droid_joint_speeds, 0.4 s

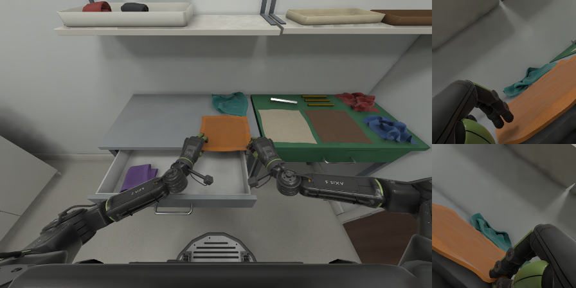R joints 56 58 -96 124 -34 -55 104, 487 -148 797, 65 18 -74, 71 20 67, 0, tips 13 40 125, 24 49 125, 6 52 126, -10 43 56, -22 42 51. L joints 26 35 -61 116 -33 -50 74, 506 56 785, 67 -19 -72, -69 21 -70, 26, tips 16 -27 124, 24 -68 125, 6 -68 125, -10 -40 65, -21 -39 59. Torso joints 316. Base. Head 0 50. Camera 98 -1 1280, 64 0 -76, 0 -100 0

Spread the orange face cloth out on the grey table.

[0.00, 0.00, 0.00, 0.00, 0.00, 0.00, 0.00, 1.00, 0.000, 0.000, 0.000, 0.000, 0.000, 0.000, 0.000, 0.000, 0.000, 0.000, 0.000, 0.000, 0.000, 0.000, 0.000, 0.01, 0.02, 0.00, 0.06, 0.08, -0.05, -0.04, 0.80, 0.000, -0.013, -0.003, 0.000, 0.008, -0.002, 0.000, 0.008, -0.002, 0.000, 0.000, -0.004, 0.000, 0.000, -0.003, 0.000, 0.000, 0.000, 0.000, 0.00, 0.00]
